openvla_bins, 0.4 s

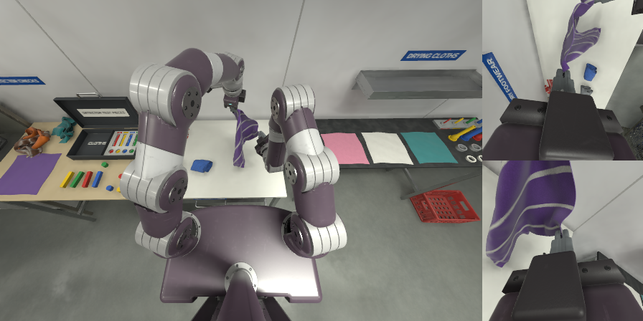R 101 -128 796, -13 -64 76, 67 -62 -41, 2. L -30 -223 686, -1 22 98, -20 95 -22, 2. Base. Head 0 60. Camera 1763, 0 -50 -87

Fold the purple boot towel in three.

146 111 115 120 162 90 1 128 125 132 129 126 120 8 128 128 128 128 128
